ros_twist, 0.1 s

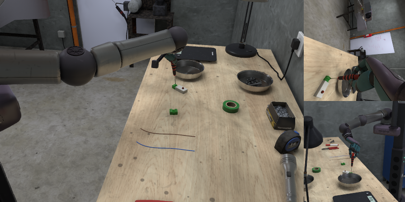R 35 782 1032, -11 60 -79, -99 -5 9, 5, tips 15 33 124, 15 61 126, 7 45 62, -10 43 56, -22 42 51. Camera 814 107 1526, -67 49 -56, 59 81 1

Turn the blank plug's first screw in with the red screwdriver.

twist: {linear: {x: 0.001, y: 0.011, z: -0.014}, angular: {x: 0.00, y: 0.00, z: 0.00}}
gripper: {position: 0.000}
thumb: {thumb_x: 0.002, thumb_y: 0.019, thumb_z: -0.005}
index: {index_x: 0.005, index_y: -0.015, index_z: -0.005}
middle: {middle_x: 0.000, middle_y: 0.000, middle_z: 0.000}
ring: {ring_x: 0.000, ring_y: 0.000, ring_z: 0.000}
little: {little_x: 0.000, little_y: 0.000, little_z: 0.000}
